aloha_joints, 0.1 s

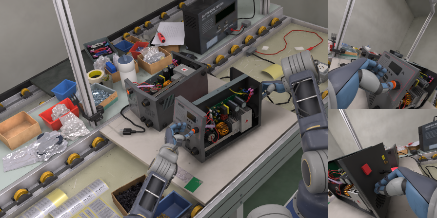R joints 44 68 -24 73 88 98 -65, 644 -464 923, 13 92 -37, 99 -14 0, 0, tips 11 33 106, 17 40 105, 3 42 105, -11 42 102. L joints 44 103 84 109 44 -4 -72, 713 -126 967, -17 -96 -21, -97 20 -14, 27, tips 13 -20 104, 18 -60 106, 3 -60 105, -11 -60 102. Torso joints 540. Camera -119 717 2020, 58 -52 -62, -73 -68 -11
[0.773, 1.797, 1.469, 1.899, 0.770, -0.066, -1.257, 0.34, 0.013, -0.020, 0.104, 0.018, -0.060, 0.106, 0.003, -0.060, 0.105, -0.011, -0.060, 0.102, 0.771, 1.186, -0.416, 1.278, 1.541, 1.706, -1.133, 0.00, 0.011, 0.033, 0.106, 0.017, 0.040, 0.105, 0.003, 0.042, 0.105, -0.011, 0.042, 0.102, 0.540]

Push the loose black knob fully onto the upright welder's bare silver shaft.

[0.768, 1.839, 1.494, 1.915, 0.743, -0.111, -1.265, 0.34, 0.013, -0.021, 0.105, 0.018, -0.060, 0.106, 0.004, -0.060, 0.105, -0.010, -0.060, 0.102, 0.765, 1.188, -0.408, 1.280, 1.533, 1.712, -1.138, 0.00, 0.012, 0.038, 0.104, 0.018, 0.042, 0.106, 0.003, 0.041, 0.106, -0.011, 0.042, 0.103, 0.540]
